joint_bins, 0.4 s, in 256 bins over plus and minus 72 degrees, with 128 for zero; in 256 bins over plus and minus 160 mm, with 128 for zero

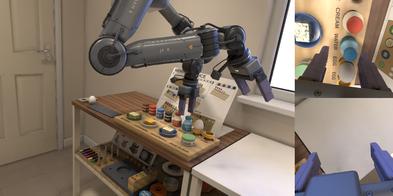R joints -31 4 0 138 2 -69 -3, 372 -262 295, 61 -4 -79, 5 -100 8, 94. L joints 54 17 -105 99 -69 -38 107, 271 41 121, 1 0 -100, 89 46 0, 54. Torso joints 648. Base. Camera -137 -888 453, 22 94 -27, 98 -20 9

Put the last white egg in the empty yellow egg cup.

128 128 128 128 128 128 128 255 123 149 119 153 135 113 128 146 127 128 128 128
